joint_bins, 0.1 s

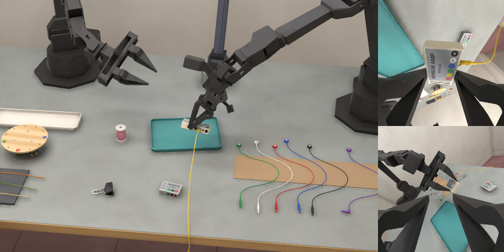R joints 34 -2 122 92 44 97, 347 -110 210, 15 93 -34, 82 -31 -48, 38. L joints 53 20 92 5 29 -43, 397 15 124, 35 -53 -77, 93 8 37, 39. Camera 1563 288 1005, -78 -19 -60, -24 97 1

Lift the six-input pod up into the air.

131 136 130 154 131 117 147 134 118 137 109 118 137 113
